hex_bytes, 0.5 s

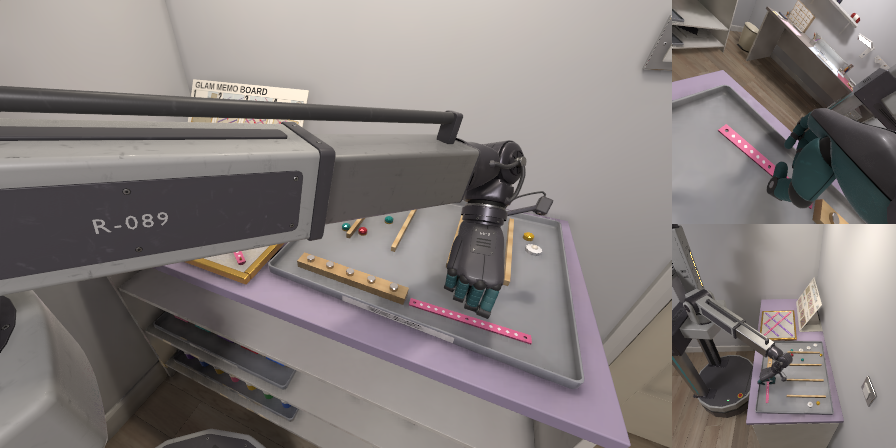R 226 408 336, 1 100 -2, -32 -2 -95, 8, tips 17 29 104, 18 67 105, 6 37 86, -8 31 78, -18 33 71. Base. Camera 458, -1 58 81, 100 1 0

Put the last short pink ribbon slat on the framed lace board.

80C7EA8A78397E68DAE9E800800800800800800800800800800800800800800800800800800
